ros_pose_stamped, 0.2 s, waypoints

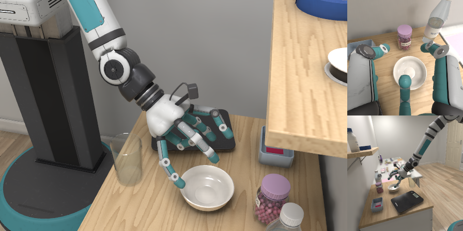R 383 708 114, 19 75 -63, 44 -64 -63, 96, tips 0 -65 147, 63 -20 147, 48 67 146, 12 -17 93, -78 -25 147. Camera 888 777 614, -76 -20 -62, -25 97 -1
pose: {position: {x: 0.3831, y: 0.7082, z: 0.1137}, orientation: {x: -0.888, y: -0.170, z: -0.182, w: 0.388}}
gripper: {position: 0.0964}
thumb: {thumb_x: 0.0000, thumb_y: -0.0653, thumb_z: 0.1467}
index: {index_x: 0.0626, index_y: -0.0201, index_z: 0.1468}
middle: {middle_x: 0.0480, middle_y: 0.0665, middle_z: 0.1465}
ring: {ring_x: 0.0125, ring_y: -0.0173, ring_z: 0.0931}
little: {little_x: -0.0778, little_y: -0.0251, little_z: 0.1465}

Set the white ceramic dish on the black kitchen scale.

pose: {position: {x: 0.3848, y: 0.7117, z: 0.1114}, orientation: {x: -0.887, y: -0.170, z: -0.182, w: 0.388}}
gripper: {position: 0.0968}
thumb: {thumb_x: 0.0000, thumb_y: -0.0658, thumb_z: 0.1462}
index: {index_x: 0.0622, index_y: -0.0207, index_z: 0.1464}
middle: {middle_x: 0.0486, middle_y: 0.0672, middle_z: 0.1464}
ring: {ring_x: 0.0125, ring_y: -0.0175, ring_z: 0.0936}
little: {little_x: -0.0778, little_y: -0.0257, little_z: 0.1464}
